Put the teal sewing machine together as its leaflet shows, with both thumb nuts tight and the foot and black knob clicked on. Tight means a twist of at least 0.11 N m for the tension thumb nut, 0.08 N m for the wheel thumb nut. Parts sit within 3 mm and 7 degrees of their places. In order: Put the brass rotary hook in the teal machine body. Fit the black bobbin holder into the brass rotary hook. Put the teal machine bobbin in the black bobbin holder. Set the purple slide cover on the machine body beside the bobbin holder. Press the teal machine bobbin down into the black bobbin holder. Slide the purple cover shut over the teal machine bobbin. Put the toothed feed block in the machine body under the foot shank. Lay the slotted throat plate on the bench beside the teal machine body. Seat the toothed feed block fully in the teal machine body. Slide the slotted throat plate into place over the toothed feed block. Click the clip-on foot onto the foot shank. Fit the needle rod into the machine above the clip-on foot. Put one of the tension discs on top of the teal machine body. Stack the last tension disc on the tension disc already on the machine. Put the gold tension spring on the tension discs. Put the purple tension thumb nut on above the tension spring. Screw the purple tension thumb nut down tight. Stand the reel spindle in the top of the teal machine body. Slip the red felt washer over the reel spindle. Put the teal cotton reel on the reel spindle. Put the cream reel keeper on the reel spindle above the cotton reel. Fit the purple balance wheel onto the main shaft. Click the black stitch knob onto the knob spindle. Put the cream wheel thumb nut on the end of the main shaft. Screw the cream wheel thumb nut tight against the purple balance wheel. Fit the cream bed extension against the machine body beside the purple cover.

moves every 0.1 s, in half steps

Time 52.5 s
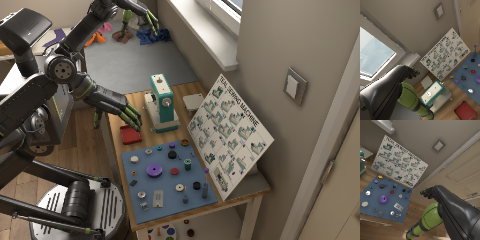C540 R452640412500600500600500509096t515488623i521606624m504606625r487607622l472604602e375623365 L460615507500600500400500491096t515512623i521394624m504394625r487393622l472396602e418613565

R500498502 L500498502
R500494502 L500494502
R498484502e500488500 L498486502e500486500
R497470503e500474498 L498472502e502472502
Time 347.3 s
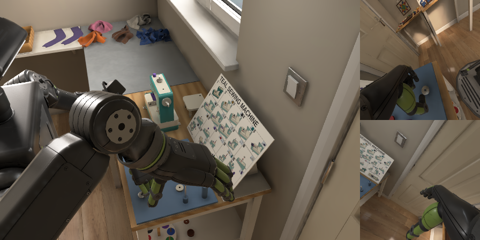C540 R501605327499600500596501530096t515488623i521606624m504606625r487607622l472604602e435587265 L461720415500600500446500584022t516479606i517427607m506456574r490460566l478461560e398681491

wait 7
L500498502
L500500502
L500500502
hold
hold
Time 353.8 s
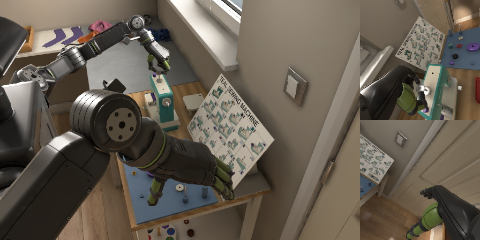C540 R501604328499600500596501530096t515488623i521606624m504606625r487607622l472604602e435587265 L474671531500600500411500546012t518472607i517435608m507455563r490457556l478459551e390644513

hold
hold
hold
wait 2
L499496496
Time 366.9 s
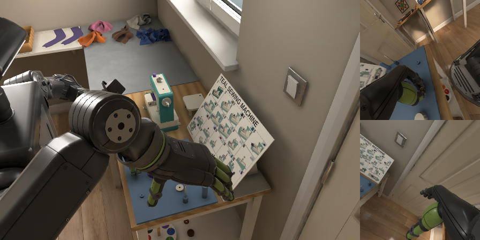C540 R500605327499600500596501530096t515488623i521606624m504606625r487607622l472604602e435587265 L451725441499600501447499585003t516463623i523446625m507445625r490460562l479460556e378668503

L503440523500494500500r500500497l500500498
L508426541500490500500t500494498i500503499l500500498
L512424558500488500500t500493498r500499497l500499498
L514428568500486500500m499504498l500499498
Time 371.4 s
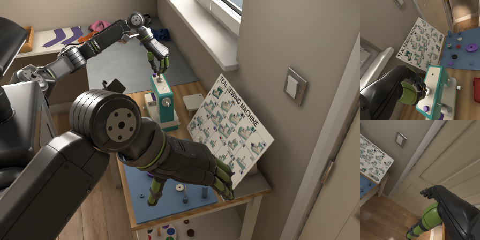C540 R501604328499600500596501530096t515488623i521606624m504606625r487607622l472604602e435587265 L473668530499600501411499546004t515465624i524446625m506445625r490457556l478458551e391644513

L498502498
L500504498
L500504500
L498506500
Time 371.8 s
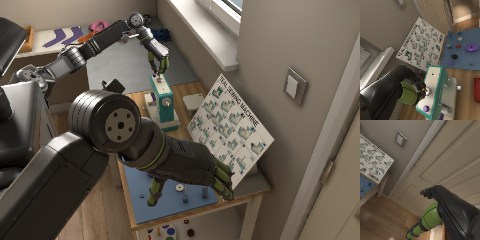C540 R500604327499600500596501530096t515488623i521606624m504606625r487607622l472604602e435587265 L473668530499600501411499546004t515465624i524446625m506445625r490457556l478458551e391644513

L498498498
Lt502489496m499506497
hold
hold
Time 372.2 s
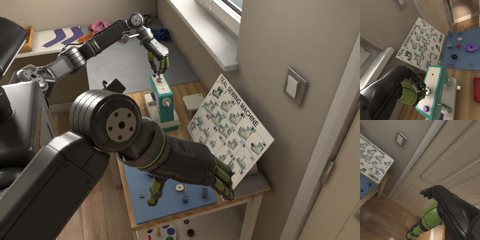C540 R501604328499600500596501530096t515488623i521606624m504606625r487607622l472604602e435587265 L473668530499600501411499546004t515465624i524446625m506445625r490457556l478458551e391644513

hold
hold
hold
L498500500
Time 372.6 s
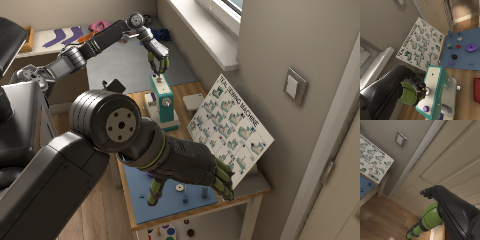C540 R501604327499600500596501530096t515488623i521606624m504606625r487607622l472604602e435587265 L473668530499600501411499546004t515465624i524446625m506446625r490457556l478458551e391644513

hold
L498502500
L498504500
L498504500t500489497m500505498
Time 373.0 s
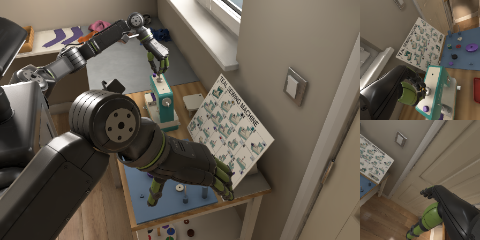C540 R500604327499600500596501530096t515488623i521606624m504606625r487607622l472604602e435587265 L473668530499600501411499546004t515465624i524446625m505446624r490457556l478458551e391644513

L498506500
L498508500
L500498500500500500500
hold
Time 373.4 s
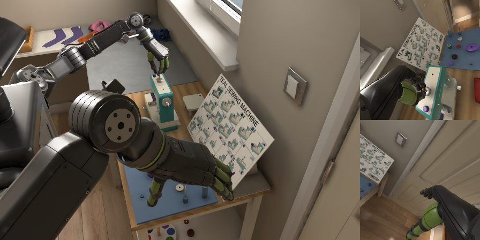C540 R500604327499600500596501530096t515488623i521606624m504606625r487607622l472604602e435587265 L473668530499600501411499546004t515465624i524446625m506445625r490457556l478458551e391644513

hold
hold
hold
L497498497
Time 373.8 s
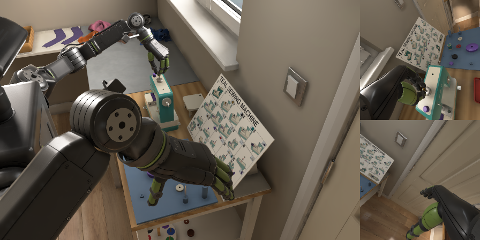C540 R501605328499600500596501530096t515488623i521606624m504606625r487607622l472604602e435587265 L474668530499600501411499546004t515465624i524446625m506445625r490457556l478458551e391644513

hold
hold
L498500498
L500500498
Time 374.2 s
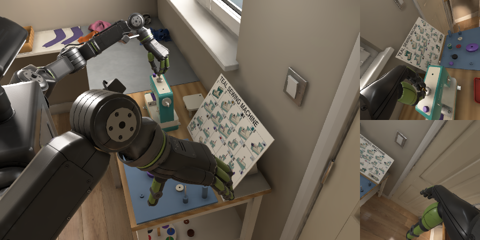C540 R501604328499600500596501530096t515488623i521606624m504606625r487607622l472604602e435587265 L474668530499600501411499546004t515465624i524446625m506445625r490457556l478458551e391644513

hold
L500496500
L500496502
L498498502
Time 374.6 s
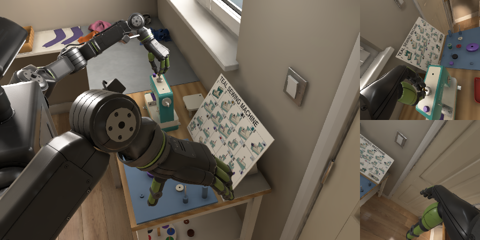C540 R501604328499600500596501530096t515488623i521606624m504606625r487607622l472604602e435587265 L474669530499600501411499546004t515465624i524446625m506445625r490457556l478458551e391644512

L496498499
L494496499
L495496497
hold
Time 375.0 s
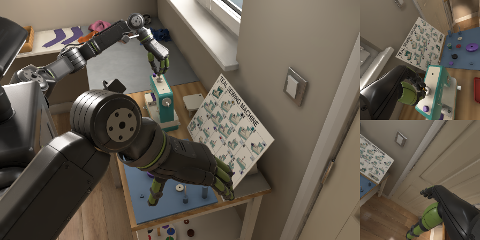C540 R501605328499600500596501530096t515488623i521606624m504606625r487607622l472604602e435587265 L473669530499600501411499546004t515465624i524446625m506445625r490457556l478458551e391644513

L497498497
L498498498
hold
hold
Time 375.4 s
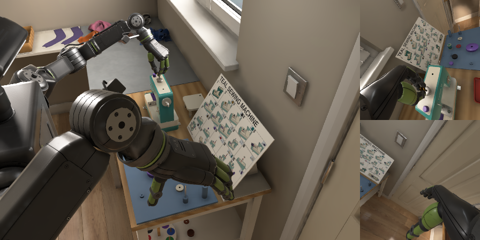C540 R501604328499600500596501530096t515488623i521606624m504606625r487607622l472604602e435587265 L473669530499600501411499546004t515465624i524446625m506445625r490457556l478458551e391644513

hold
hold
L498500500
L498502500
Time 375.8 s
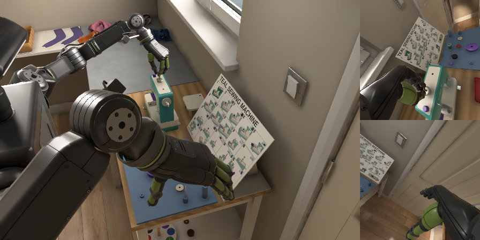C540 R501605328499600500596501530096t515488623i521606624m504606625r487607622l472604602e435587265 L473669530499600501411499546004t515465624i524446625m506445625r490457556l478458551e391644513

L498504500
L498504498
L498506498
L498508500
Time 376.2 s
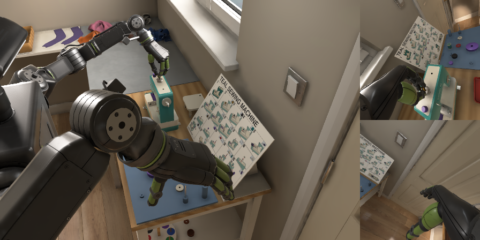C540 R501604328499600500596501530096t515488623i521606624m504606625r487607622l472604602e435587265 L474671530499600501411499546004t515465624i524446625m506445625r490457556l478458551e390645512

L498508500
L498508500
L498508498
L498508498
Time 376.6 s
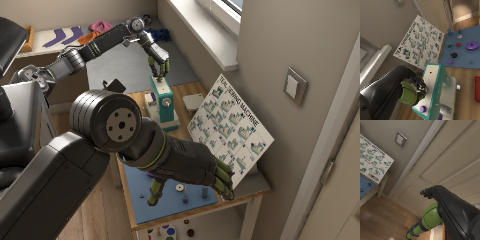C540 R501605328499600500596501530096t515488623i521606624m504606625r487607622l472604602e435587265 L474673530499600501411499546004t515465624i524446625m506445625r490457556l478458551e390646512

L496506499
hold
L498500498
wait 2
Lt500494498i499504498m500504498
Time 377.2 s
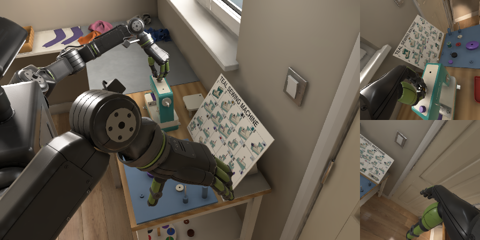C540 R501604327499600500596501530096t515488623i521606624m504606625r487607622l472604602e435587265 L474673530499600501411499546004t515465624i524446625m506445625r490457556l478458551e390646512

Lt500499500i500501500m500501500
Lt500502500i500498500m500498500
Lt500504500i500496500m500496500
Lt500508500i502488501m500490500r500501501l500501501
Li500488500m500489500r500501502
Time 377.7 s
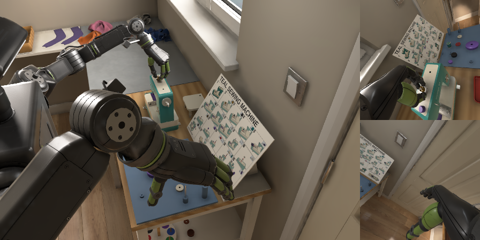C540 R501604328499600500596501530096t515488623i521606624m504606625r487607622l472604602e435587265 L473674530499600501411499546017t514471624i525439626m506439625r490457556l478459551e390646512

Lt501503500i499492500m500492500r500502506l501502505
Lm501497500r500501504l501501504
L498490500i499500500m501501500r500502507l501501506
L498476500r500501505
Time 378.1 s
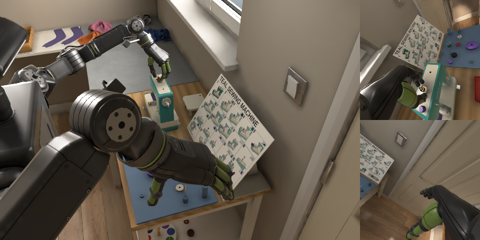C540 R501604328499600500596501530096t515488623i521606624m504606625r487607622l472604602e435587265 L473673530499600501411499546023t515472624i524434625m506434625r490460563l479460557e390646512

L498468500m500501500l500501504
L498478498r500500502l500500502
Ll500500501
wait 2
Lt500501500i500499500
Lt499507501i499491502m499506496
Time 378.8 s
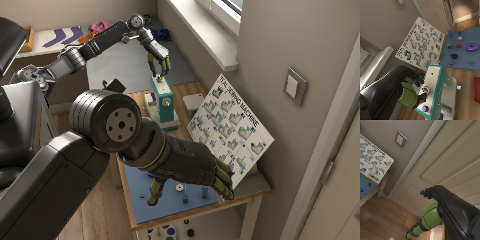C540 R501604328499600500596501530096t515488623i521606624m504606625r487607622l472604602e435587265 L473669530499600501411499546023t515472624i524434625m506434625r490460566l479461559e391645512

Lt499521503i497478503m499518481
Lt500529501i496468500m499523462
Lt501530498i494472497m500514458
Lt501522496i494481496
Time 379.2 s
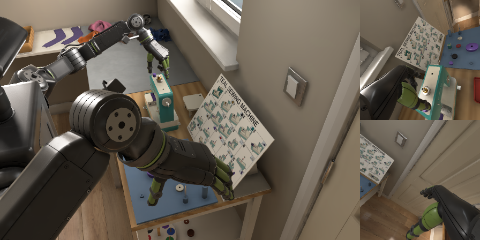C540 R501604328499600500596501530096t515488623i521606624m504606625r487607622l472604602e435587265 L473669530499600501411499546048t514495627i521408627m505456597r490460566l479461559e391645512

Lm501501488
Lm501500495
hold
Lm500499497
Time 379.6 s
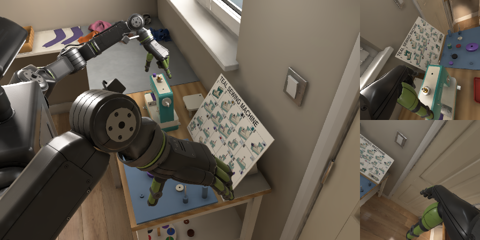C540 R501604328499600500596501530096t515488623i521606624m504606625r487607622l472604602e435587265 L473669530499600501411499546070t515512623i516396624m506457575r490460566l479461559e391645512

L491490492t500484501i500512501
L481474484
L466462468500498500500t500485501i500513501
L453458445500496500500t500488500i500510500
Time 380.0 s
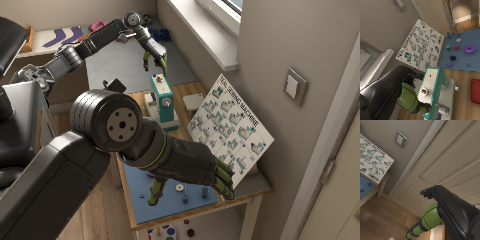C540 R501605328499600500596501530096t515488623i521606624m504606625r487607622l472604602e435587265 L470665526499600501411499546049t515496624i516408626m506456574r490460566l479461559e386643513

L446464427500494500500t500487500i500511500
L447472415500494500500t500488500i500510500
L457486407498494500500t500496500i500510500
L472500400498492500500t500498500i500505500
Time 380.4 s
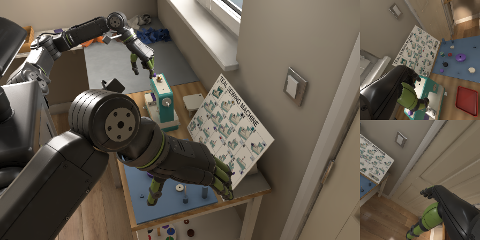C540 R500604328499600500595501530096t515488623i521606624m504606625r487607622l472604602e435587265 L459660509499600502409499542030t515484625i516421626m506456574r490460566l479461559e367630513

L490518402498490500500t500498500i500504500
L510538408496490499500
L527556422496490499500i500505499
L542568437498490500500i499500500e545588508
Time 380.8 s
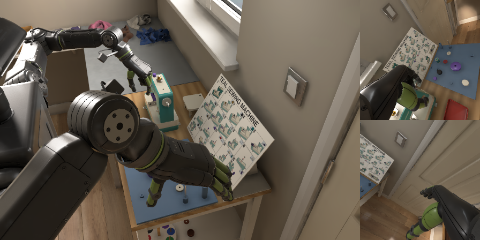C540 R500604327499600500596500530096t515488623i521606624m504606625r487607622l472604602e435587265 L460668489499600500406499535027t515482625i516425626m506456574r490460566l479461559e365629513

L549572453500492498500e557592500
L553576464500492498500
L551582472500492500500
L551582480500494500500
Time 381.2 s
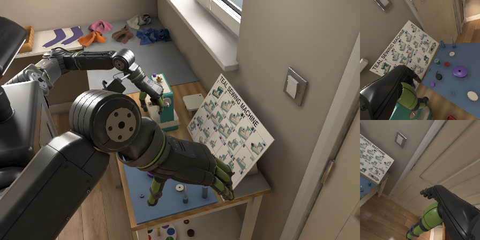C540 R501604327499600500596501530096t515488623i521606624m504606625r487607622l472604602e435587265 L471685481499600500404500529027t515482625i515424626m506456574r490460566l479461559e378648512

L552584487500494498500
L549586492500494498500
L544588495500494500500
L541588499500494500500
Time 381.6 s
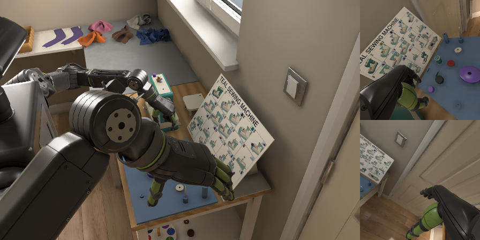C540 R501605327499600500596501530096t515488623i521606624m504606625r487607622l472604602e435587265 L482703478499600499403500524027t515482625i515424626m506456574r490460566l479461559e387662506

L531576500500494498500
L516558503
L505536503
L502514502
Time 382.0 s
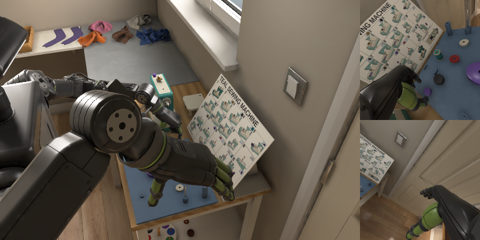C540 R501605327499600500596501530096t515488623i521606624m504606625r487607622l472604602e435587265 L487717479500600499402500522027t515482625i515424626m506456574r490460566l479461559e390669502

hold
L498498500
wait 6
L500498502
hold
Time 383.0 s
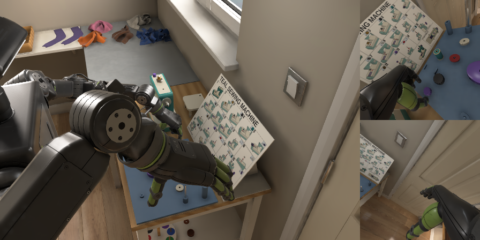C540 R501605327499600500596501530096t515488623i521606624m504606625r487607622l472604602e435587265 L487717479500600499402500522027t515482625i515424626m506456574r490460566l479461559e390669502

hold
hold
L498518500
L496536499
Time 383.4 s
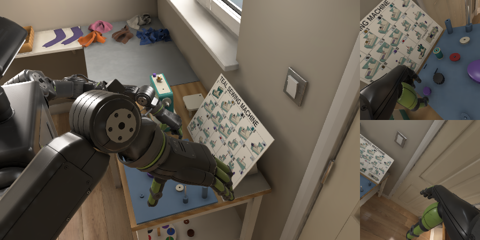C540 R501605327499600500596501530096t515488623i521606624m504606625r487607622l472604602e435587265 L487720479500600499402500522027t515482625i515424626m506456574r490460566l479461559e390669502

L496538499
L498528500
L498516500
hold
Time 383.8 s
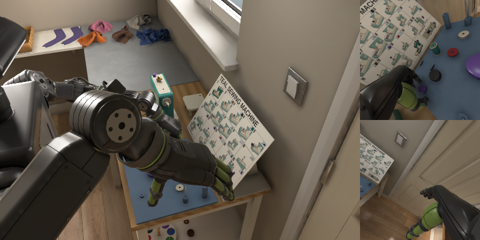C540 R501605327499600500596501530096t515488623i521606624m504606625r487607622l472604602e435587265 L487725479500600499402500522027t515482625i515424626m506456574r490460566l479461559e390672500

hold
Lt500495500i500507500
hold
Lt500495500i500507500
Lt500495500i500507500
